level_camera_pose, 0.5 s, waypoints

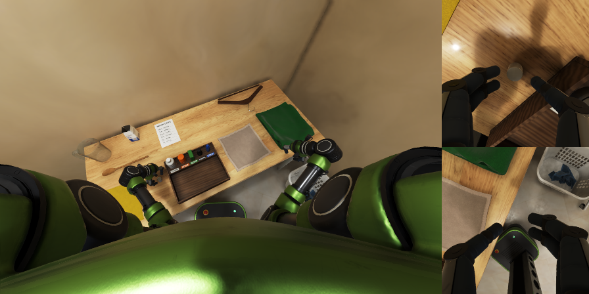R 385 739 315, 12 98 17, 82 0 -58, 36, tips 0 -27 145, 12 26 146, -12 26 146. L -386 894 226, -2 100 -4, 51 5 86, 44, tips 0 31 145, 12 -30 147, -12 -30 147. Base. Camera 942, 0 90 44, 100 0 0
R596685329512598517582500442036t500500500i500500500m500500500 L403724307498600496551505586044t500500500i500500500m500500500 B500500500

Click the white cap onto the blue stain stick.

R596685329512598517582500442037t500499500i500501500m500501500 L403730307498600496551505586044
